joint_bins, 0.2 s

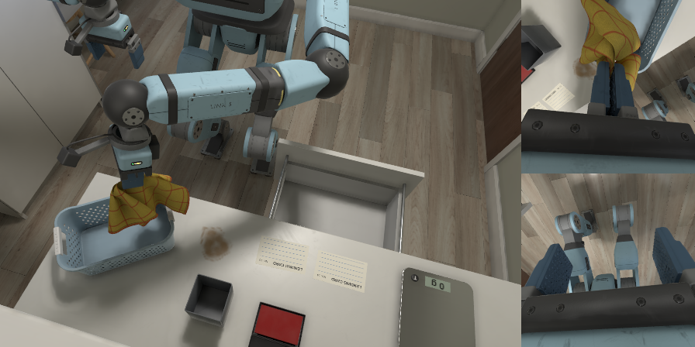R joints 90 37 -81 119 -86 98 -98, 471 -132 1077, 0 0 -100, 0 -100 0, 94. L joints 83 13 -70 67 66 -87 0, 776 51 1073, 31 -11 -94, -74 -65 -17, 3. Torso joints 278. Camera 1034 361 1659, -50 -11 -86, -26 96 3

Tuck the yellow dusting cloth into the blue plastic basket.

128 128 128 128 128 128 128 255 132 105 126 97 124 136 113 1 128
